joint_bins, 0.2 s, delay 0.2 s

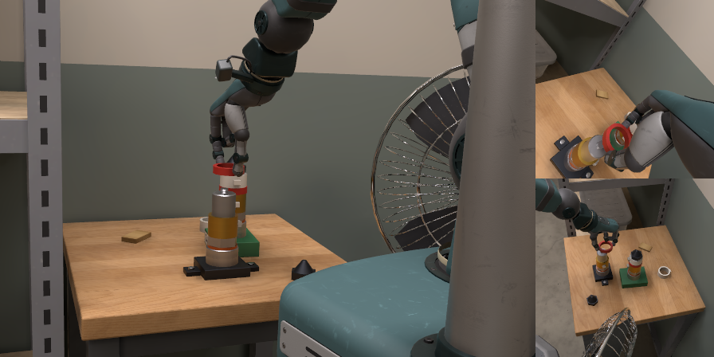R joints 1 11 122 10 0, 562 4 168, 1 0 -100, 100 -2 1, 27, tips 15 17 124, 14 73 125, 6 45 63. Torso joints 625. Camera -292 488 334, 82 -54 -19, -54 -84 5

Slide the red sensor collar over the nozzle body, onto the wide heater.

128 128 128 129 127 32 128 128 128 128 128 128 128 128 128 128
